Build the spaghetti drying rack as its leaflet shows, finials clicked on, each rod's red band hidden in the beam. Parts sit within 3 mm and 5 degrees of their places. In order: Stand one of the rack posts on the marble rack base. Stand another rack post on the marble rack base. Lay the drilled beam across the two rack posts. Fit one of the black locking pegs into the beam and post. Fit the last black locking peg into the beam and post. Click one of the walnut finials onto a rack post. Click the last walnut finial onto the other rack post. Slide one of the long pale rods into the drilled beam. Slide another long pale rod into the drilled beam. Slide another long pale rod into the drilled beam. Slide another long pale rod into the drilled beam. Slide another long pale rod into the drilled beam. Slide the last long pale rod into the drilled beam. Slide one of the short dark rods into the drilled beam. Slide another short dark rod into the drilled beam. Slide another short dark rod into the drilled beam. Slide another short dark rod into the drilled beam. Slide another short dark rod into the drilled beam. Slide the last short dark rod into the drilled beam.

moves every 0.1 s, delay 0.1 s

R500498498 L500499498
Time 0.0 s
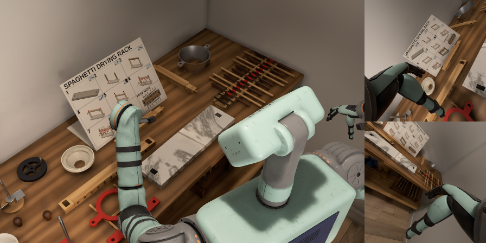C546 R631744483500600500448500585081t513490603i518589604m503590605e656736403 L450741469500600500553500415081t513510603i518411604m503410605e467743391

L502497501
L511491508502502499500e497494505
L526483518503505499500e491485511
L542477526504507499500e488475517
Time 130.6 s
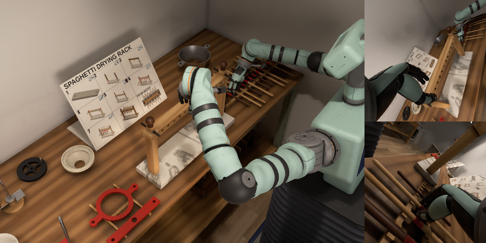C546 R558805598493599492434489426011t513529605i518552606m504553606e642760593 L503715477500600500536500407035t512484605i518437605m504437605e533700392

Rt501507499m500497500
Rt501506499i500497500m500497500
Rt501508498m501497500
Rt500509497m501497500
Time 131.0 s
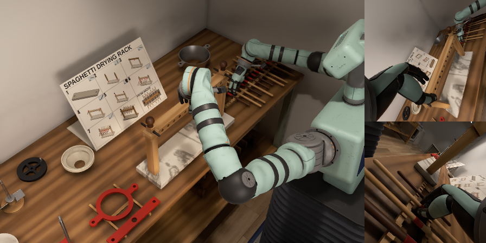C546 R558805598493599492434489426007t513532605i518551607m503551606e642760593 L503715477500600500536500407035t512484605i518437605m504437605e533700392

Rt500509497i500496499m501496499
Rt500509497
Rm500496499
hold
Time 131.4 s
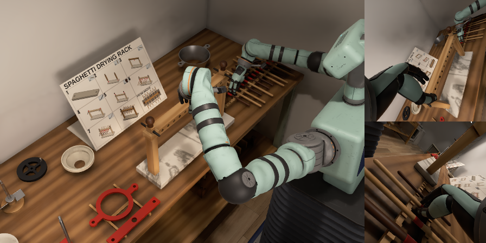C546 R558805598493599492434489426006t513533604i518551607m504551607e642760593 L503715477500600500536500407035t512484605i518437605m504437605e533700392

hold
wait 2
R500499499
hold
hold
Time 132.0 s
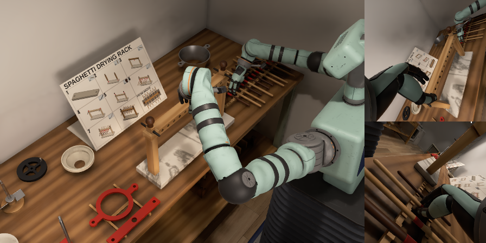C546 R558806598493599492434489426006t513533604i518551607m504551607e642760593 L503715477500600500536500407035t512484605i518437605m504437605e533700392

hold
R501489499
R501480499
R501475498
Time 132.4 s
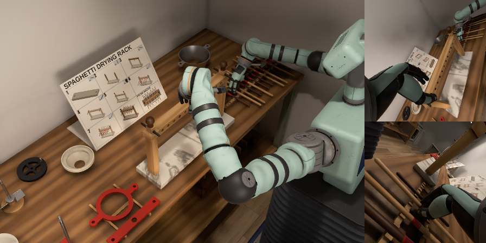C546 R558802597493599492434490426006t513533604i518551607m504551607e642758594 L502715477500600500536500407035t512484605i518437605m504437605e533700392

R500474495
R499479489
R500485482
R503488470
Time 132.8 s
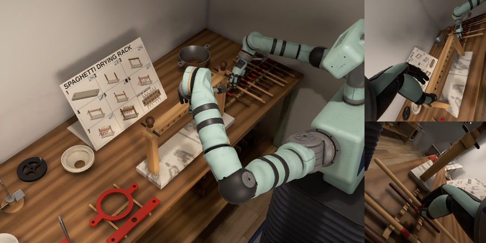C546 R558793593493599493434490426006t513533604i518551607m504551607e644756596 L503715477500600500536500407035t512484605i518437605m504437605e533700392

R508490460
R514489455
R518488453499499500500
R520486453
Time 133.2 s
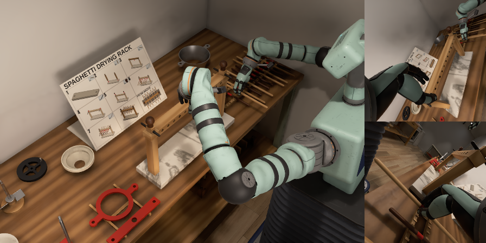C546 R563789574493599493434490426005t513533604i518551607m504551607e651757597 L503715477500600500536500407035t512484605i518437605m504437605e533700392

R520484454499499500500
R520482454
R520481454499499500500
R519479454
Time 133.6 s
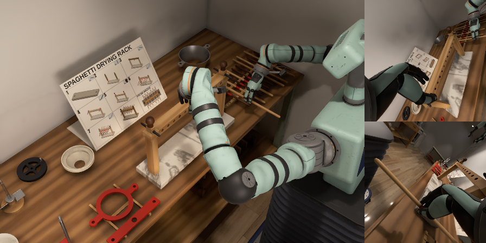C546 R571782554492599493435490425005t513533604i518551607m504551607e656755599 L503715477500600500536500407035t512484605i518437605m504437605e533700392

R517478456
R514476457499499500500
R510473459
R505470462500499500500
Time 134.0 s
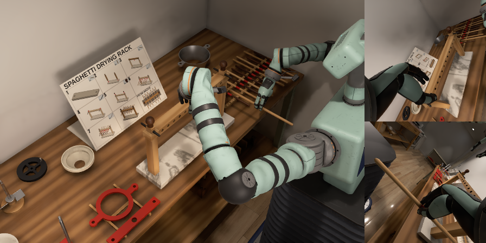C546 R577771535492599493435489425005t513533604i518551607m504551607e650750600 L503715477500600500536500407035t512484605i518437605m504437605e533700392

R500468465500499500500
R494466468
R489466473499499500500
R487470481
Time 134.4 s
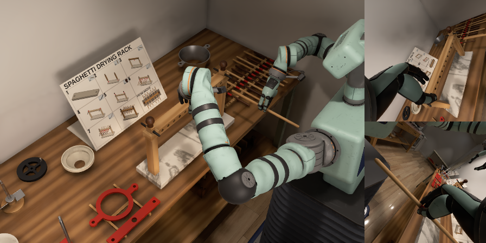C546 R575758521493600493436490424005t513533604i518551607m504551607e634739598 L502715477500600500536500407035t512484605i518437605m504437605e533700392

R486475488
R488482495
R492489500
R496495501
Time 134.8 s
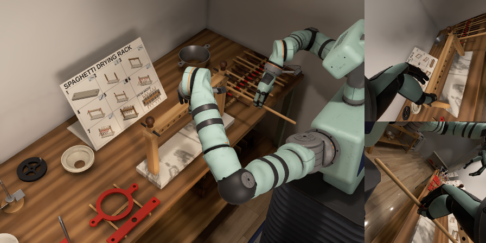C546 R569750518493599493436490424005t513533604i518551607m504551607e627733596 L502715477500600500536500407035t512484605i518437605m504437605e533700392

hold
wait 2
R502498500
R501498501
R497499504
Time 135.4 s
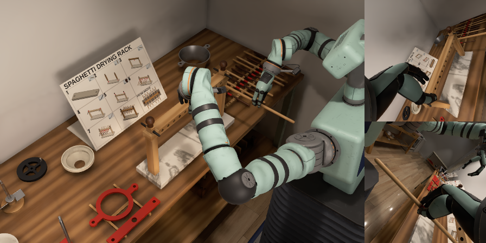C546 R569750518493599492436490424005t513533604i518551607m504551607e627733595 L502715477500600500536500407035t512484605i518437605m504437605e533700392

R494499508e500506499
R493498509
R493499508
R494499507
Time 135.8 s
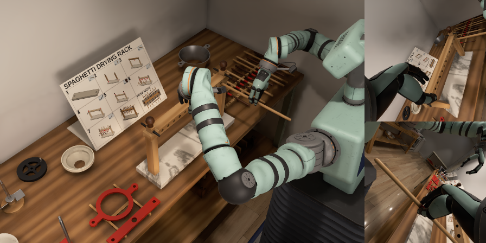C546 R565750522493599492436489424005t513533604i518551607m504551607e627734595 L502715477500600500536500407035t512484605i518437605m504437605e533700392

R495499506
R495499505
R497498504
R499498502
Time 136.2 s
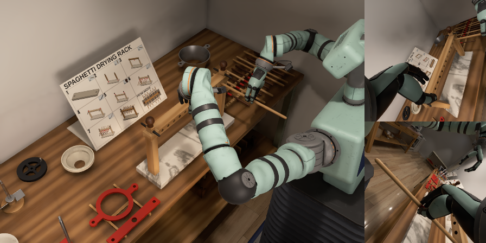C546 R562750524493599492436490424005t513533604i518551607m504551607e626734595 L502715477500600500536500407035t512484605i518437605m504437605e533700392

hold
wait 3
R502499501
hold
hold
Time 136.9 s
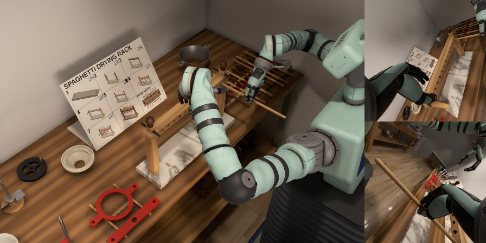C546 R562750524493599492436490424005t513533604i518551607m504551607e627735595 L502715477500600500536500407035t512484605i518437605m504437605e533700392

R502498500
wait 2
R496499505500499500500
R491499510
R486499514
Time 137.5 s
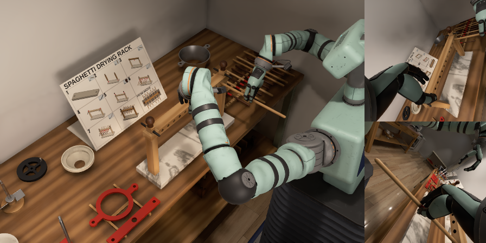C546 R561750526493599492437490423005t513533604i518551607m504551607e626735595 L503715477500600500536500407035t512484605i518437605m504437605e533700392

R482499517501500501500
R478499519
R476499521
R477498522
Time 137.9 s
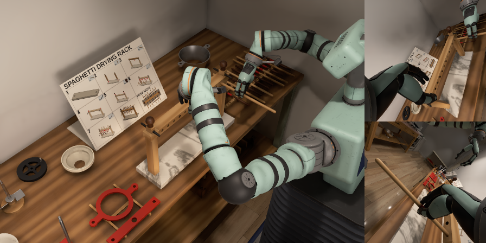C546 R551750533493599493437490423005t513533604i518551607m504551607e623735593 L502715477500600500536500407035t512484605i518437605m504437605e533700392

R479498520
R485499515
R491499509
R496498505
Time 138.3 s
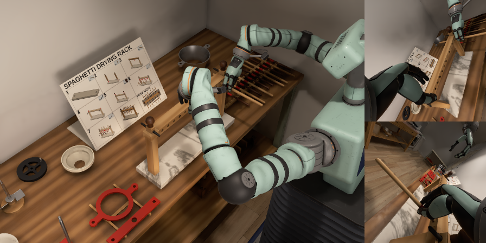C546 R543750541493599493437490423005t513533604i518551607m504551607e620734591 L502715477500600500536500407035t512484605i518437605m504437605e533700392

hold
hold
hold
Rt500502499i500498499m500498499
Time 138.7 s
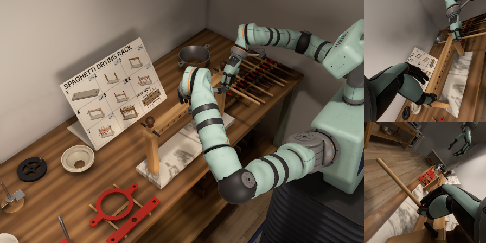C546 R542750542492599493437490423005t513533604i518551607m504551607e620734591 L502715477500600500536500407035t512484605i518437605m504437605e533700392

Rt501500500i500499500m500499500
Rt500499500i500501500m500501500
Rt500499500i500502500m500502500
Rt500498500i500503500m500503500
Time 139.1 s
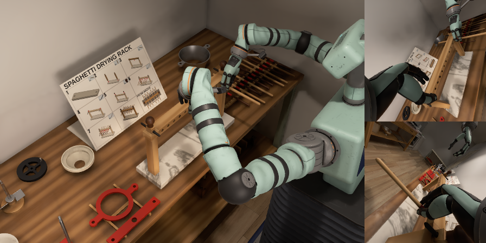C546 R542750542492599493437490423008t513531605i519552607m504552608e620734591 L502715477500600500536500407035t512484605i518437605m504437605e533700392

Rt500498500i500503500m500503500
Rt500494500i500504499m500504499
Ri499502499m500502498
Ri499500499m500500498
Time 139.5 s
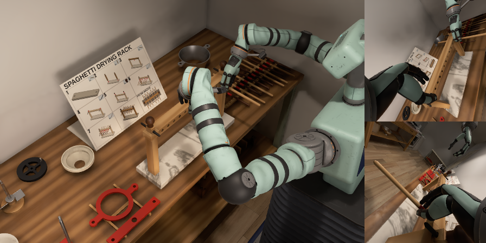C546 R542750542492599493437490423016t513527605i519556606m504556607e620734591 L502715477500600500536500407035t512484605i518437605m504437605e533700392

hold
R505499497i500499500
R510499492i500499500m500499500
R515500487
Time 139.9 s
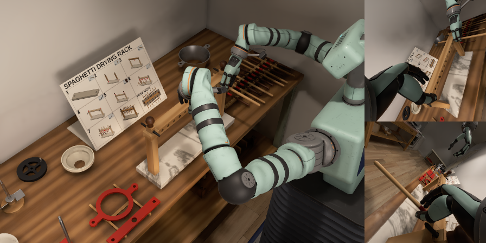C546 R543750541492599493437490423018t513525605i518555606m504555605e621735592 L502715477500600500536500407035t512484605i518437605m504437605e533700392

R519500483e505506502
R518500485
R514499489
R509499493
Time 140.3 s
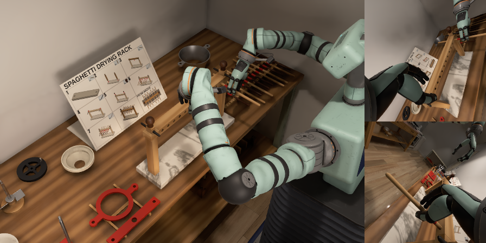C546 R549750535492599493437490423017t513525605i518555606m504554605e623736593 L503715477500600500536500407035t512484605i518437605m504437605e533700392

hold
hold
hold
Rt500504500i501497500m500497500
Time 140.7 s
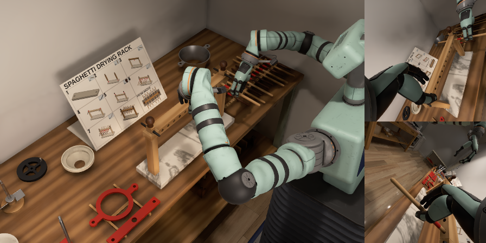C546 R551751533492599493437490423017t513525605i518555606m504554605e624736593 L502715477500600500536500407035t512484605i518437605m504437605e533700392

hold
Rt500505500
R502499500t500505499i500498500m500497500
Rt500506499i499498500
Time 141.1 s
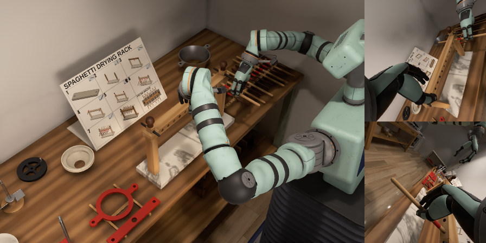C546 R551751533492599493437490423009t513530605i519552606m504551605e624736593 L502715477500600500536500407035t512484605i518437605m504437605e533700392

Rt501506499i499498500m500497500
Rt500506499i500498500m499497500
Rt500507498
Rt500508498
Rm500496499
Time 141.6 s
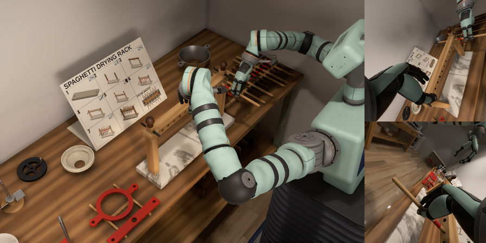C546 R551751533492599493437490423006t513532604i518552606m503551607e624736593 L502715477500600500536500407035t512484605i518437605m504437605e533700392

Rt499508497
Rt499509497
hold
R502497501499499499500
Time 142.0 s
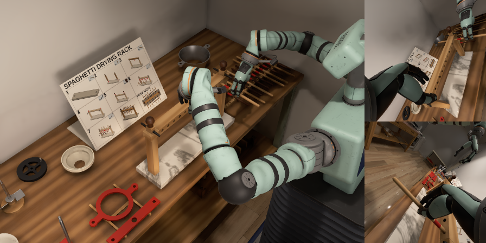C546 R551751533492599493437490423006t512533604i519552606m502551607e624736593 L502715477500600500536500407035t512484605i518437605m504437605e533700392

R501495503497497497500
R498496506
R493498508
R490499510
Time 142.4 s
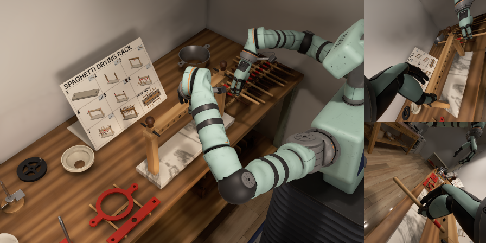C546 R550750535495599490439490422006t512534604i519552607m502551607e623735593 L502715477500600500536500407035t512484605i518437605m504437605e533700392

R490499511
R490498511
R489498510
R491499509
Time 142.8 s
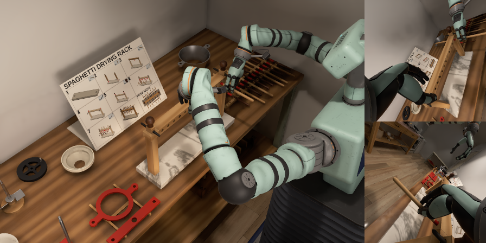C546 R545750539495599490439490421006t512534604i519552607m502551607e620735591 L502715477500600500536500407035t512484605i518437605m504437605e533700392

R494499507
R497499504
hold
R502498500
